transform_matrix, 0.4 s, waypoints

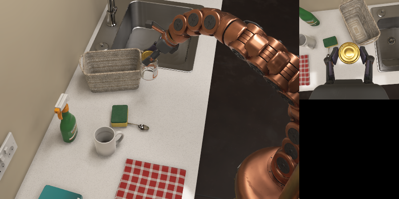R 646 254 248, 45 40 -80, 66 -75 0, 60. Camera -269 870 1263, 54 -37 -76, -55 -84 2
matrix: 0.600 0.662 0.449 0.646 0.528 -0.749 0.400 0.254 0.601 -0.003 -0.799 0.248; gripper: 0.060

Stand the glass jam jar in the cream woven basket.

matrix: 0.580 0.662 0.475 0.795 0.509 -0.749 0.425 0.310 0.637 -0.005 -0.771 0.251; gripper: 0.051
